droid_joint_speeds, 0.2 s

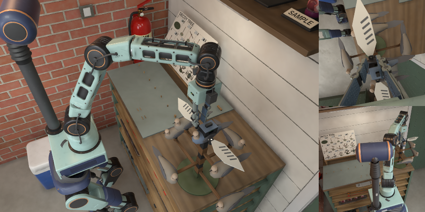R joints 17 20 -26 69 9 92 -135, 442 -286 375, 1 0 -100, 100 7 1, 27. Torso joints 327. Base. Camera 35 -785 1092, 30 63 -72, 90 -43 0

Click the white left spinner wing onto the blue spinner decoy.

[0.07, -0.04, 0.00, -0.27, -0.02, 0.34, -0.03, 0.52, 0.000, 0.000, 0.000, 0.00]
